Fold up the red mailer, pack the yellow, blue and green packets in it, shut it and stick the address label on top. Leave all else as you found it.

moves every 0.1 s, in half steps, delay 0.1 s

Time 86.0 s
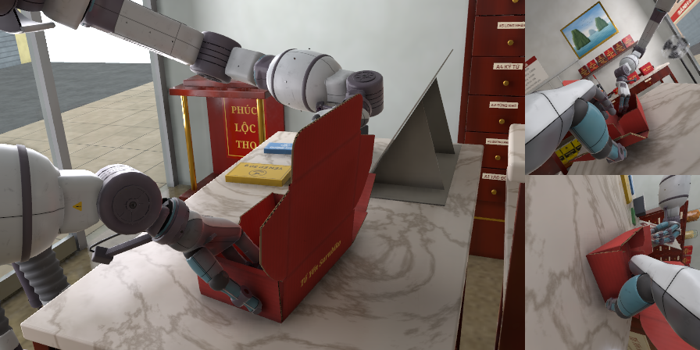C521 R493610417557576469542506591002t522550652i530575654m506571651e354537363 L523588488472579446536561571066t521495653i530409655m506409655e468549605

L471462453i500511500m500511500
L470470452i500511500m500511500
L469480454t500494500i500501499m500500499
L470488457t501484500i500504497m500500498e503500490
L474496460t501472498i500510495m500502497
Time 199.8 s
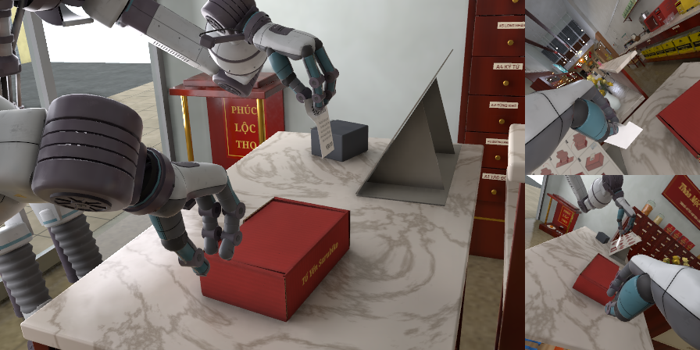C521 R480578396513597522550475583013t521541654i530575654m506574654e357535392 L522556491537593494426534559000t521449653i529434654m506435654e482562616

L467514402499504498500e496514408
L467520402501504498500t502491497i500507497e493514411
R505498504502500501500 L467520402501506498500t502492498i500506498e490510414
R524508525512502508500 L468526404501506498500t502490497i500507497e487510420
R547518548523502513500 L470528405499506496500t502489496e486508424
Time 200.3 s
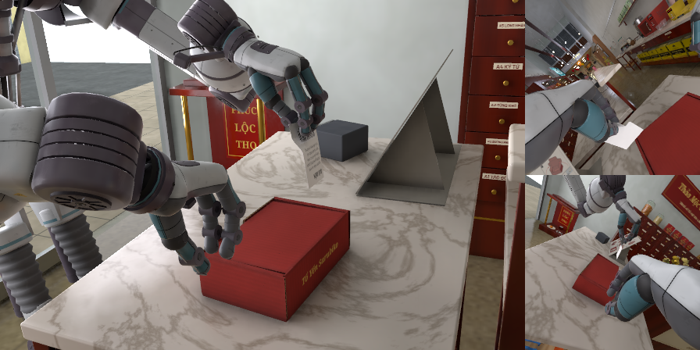C521 R481578396513597522550474583013t521541654i530575654m506574654e357535392 L513560463538592493429534561000t521450652i530435654m506435654e481565589

R560522560527502516500 L470530405499508496500t502488496i500508497m500503499
R562522561529504516500 L473532410501508498500
R560518560529504516500 L479538434499506498500
R553518556525502515500e573514537 L483546464499504498500
R533510538514502508500 L479542494497502497500
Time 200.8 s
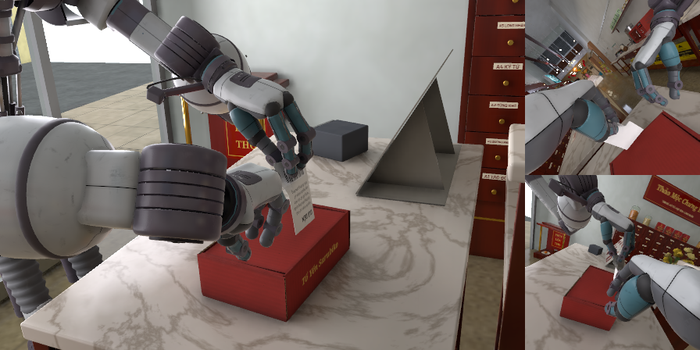C521 R495583412500589546557462573013t521541654i530575654m506574654e377541400 L506568439540591492433535565000t521449652i530435654m505435654e477567570

L475530516493502494500
R498500501500500500500 L468532525494502492500t502491497m501502499e488524538
L465532522494500490500t502492497i499507497m501501499e486524536
R501500498 L468532518492500490500t502493498i499506498e483526533
L472536519493500488500i499507497
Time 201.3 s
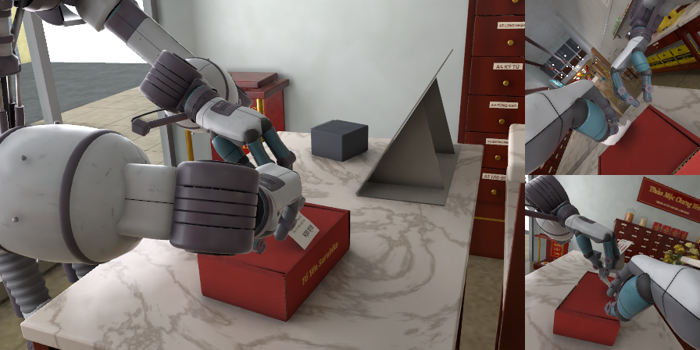C521 R498584418497586551559460570013t521541654i530575654m506574655e383542403 L499578441545588488436542565000t521449652i530434654m506436654e472574576

L474538520493500488500
L473534515493500488500m500501500
L485520510
L495508505499500498500i500506498
Lt503492497
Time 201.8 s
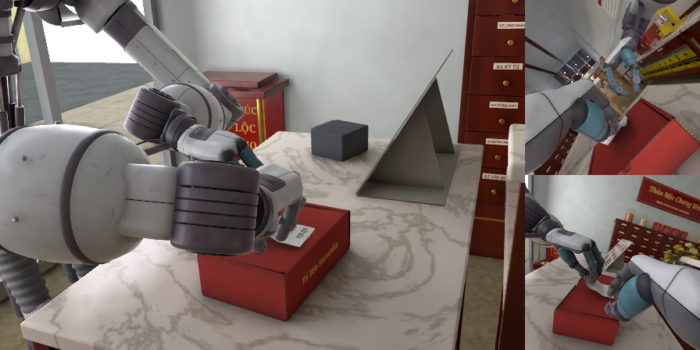C521 R498584418497586551559460570013t521541654i530575654m506574655e383542403 L492586445554582482441552562000t521449653i530434654m506435654e467581583

hold
hold
Lt502493498
R501498502
hold
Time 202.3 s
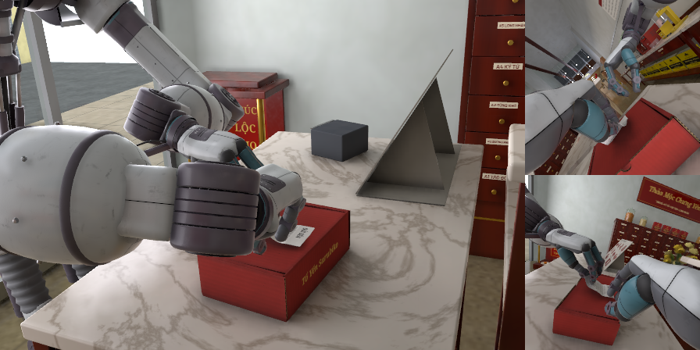C521 R499584417497586551559460570013t521541654i530575654m506574655e383542403 L492586445554582482441552562000t521449652i530434654m506435654e467581583

R502500501
hold
hold
hold
L497498497500516500500
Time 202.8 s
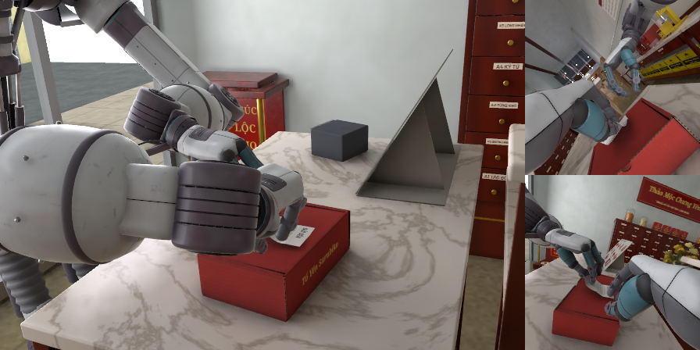C521 R499584418497586551559460570013t521541654i530575654m506574655e383542403 L492586445554582482441552562000t521449652i530434654m506435654e467581583

L495498495500530500500e531476539
L498498499500522500500t503492497i499507497
L499500502t503491497i499508497m500502499
Lt503492497i500507497
Lt503493498i500506498m500501499
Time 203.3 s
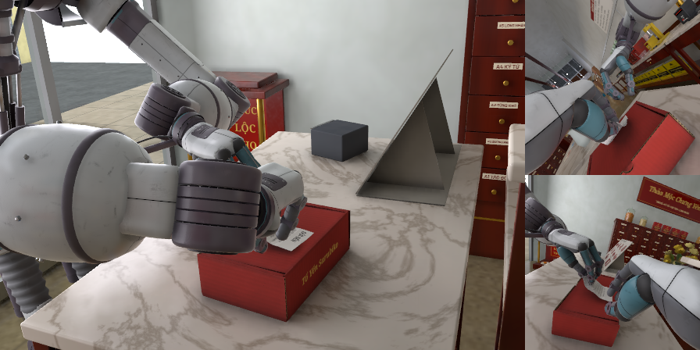C521 R499584418497586551559460570013t521541654i530575654m506574655e383542403 L492586444551582475451552570000t521449652i530434654m506435654e471577589

L501500498
hold
hold
L501502498
L501502498
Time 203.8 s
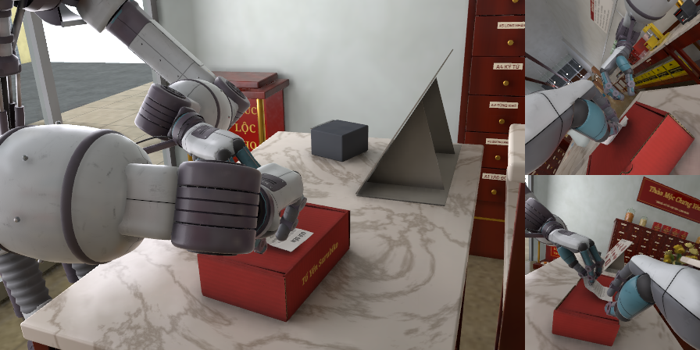C521 R499584418497586551559460570013t521541654i530575654m506574655e383542403 L492586444551582475451552570000t521449652i530434654m506435654e471577589

hold
hold
hold
R522504533
R543508564
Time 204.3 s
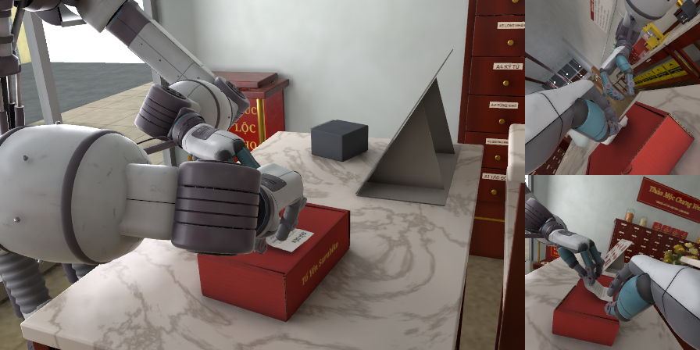C521 R499584418497586551559460570013t521541654i530575654m506574655e383542403 L492586444551582475451552570000t521449652i530434654m506435654e471577589

R551510578e531512523
R550510574500502500500e530508521
R541516563
R529528547
R516534525
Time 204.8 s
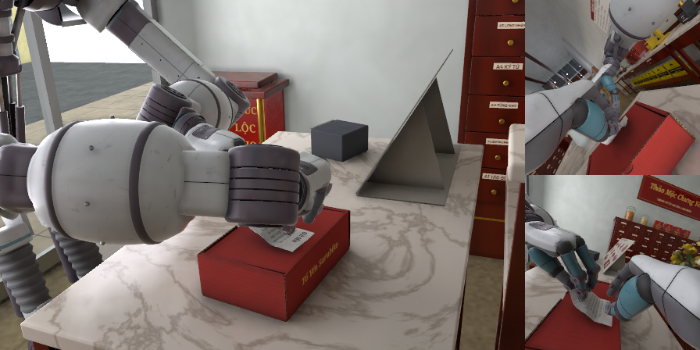C521 R511587436496586551559460570013t521541654i530575654m506574655e391545410 L492586444551582475450552570000t521449652i530434654m506435654e471577589

R506534508
R502522501
Rt498498500 Lt504491497
Rt497496500 Li499507497
Lt504489497i499508497m500502500
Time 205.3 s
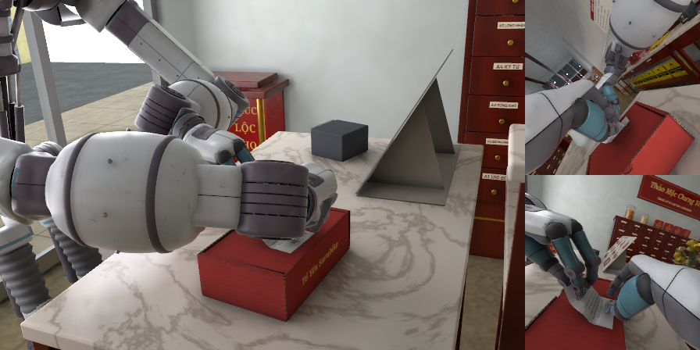C521 R512592439497586551559460570009t524545653i530575654m506574655e393548413 L492586444551582475451552570000t522449653i530435654m506435654e470577589

Rt496494501 Lt503492497i500506497
Lt501497499i500502499m500501499
Rt495493502 Lt500501500i501500500m500500499
Rt495492502 Lt500501500i500499500m500499499
Lt500501500i500499500m500498500
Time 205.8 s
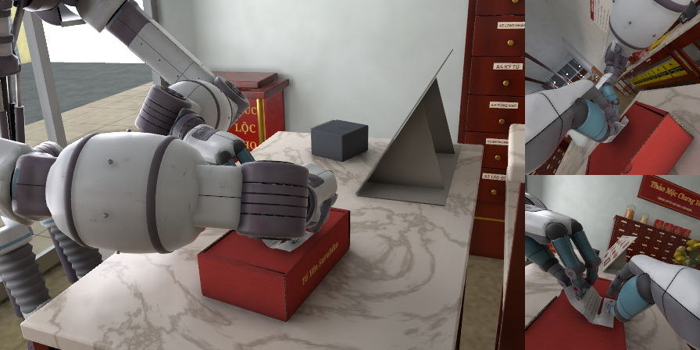C521 R513592439497586551559460570009t523544652i530575654m506574655e393548412 L492586444551582475451552570000t521450653i530434654m506435654e470577589

Rt495492502 Lt500501500i500498500
Rt494491502 Lt501503499i500497500m500496500
Lt501508500i500493501m500492501
Rt494490502 Lt501513500i500490501m500490501
Rt493490502 Lt500513500i500492500
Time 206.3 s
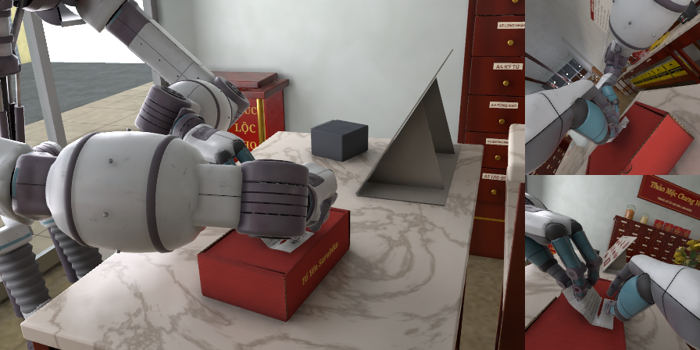C521 R513592440497586551559460570010t523544653i530575654m506574655e393548413 L492586444551582475451552570004t522454653i530430654m506430654e470577589

Lt500510500i500495500m500495500
Rt493489502 Lt500507500m500498500
Rt492489502
Lt500503500
Rt492488501 Lt501501501
